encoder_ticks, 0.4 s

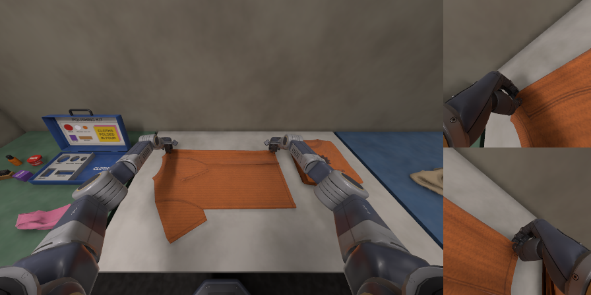R joints 20 69 -69 18 68 -32 -6, 770 -306 829, 12 0 -99, 99 0 12, 0, tips 16 48 121, 22 59 126, 4 55 125, -13 50 122, -28 52 109. L joints 21 69 -70 18 69 -31 -6, 769 311 829, 13 0 -99, -99 0 -13, 1, tips 14 -44 122, 17 -60 125, 3 -59 126, -13 -54 122, -27 -54 109. Torso joints 582. Base. Head 0 42. Camera 119 0 1449, 74 0 -67, 0 -100 0
2277,2832,1260,2248,2827,1688,1980,0,16,48,121,22,59,126,4,55,125,-13,50,122,-28,52,109,2285,2831,1251,2253,2836,1690,1979,1,14,-44,122,17,-60,125,3,-59,126,-13,-54,122,-27,-54,109,582,0,0,2048,2048,2526

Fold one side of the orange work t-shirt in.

2277,2833,1261,2248,2827,1686,1980,17,15,28,125,21,66,125,4,66,126,-13,62,122,-28,65,109,2291,2832,1249,2262,2831,1686,1986,18,15,-28,124,23,-66,125,4,-66,125,-13,-63,121,-27,-67,109,582,0,0,2048,2048,2526
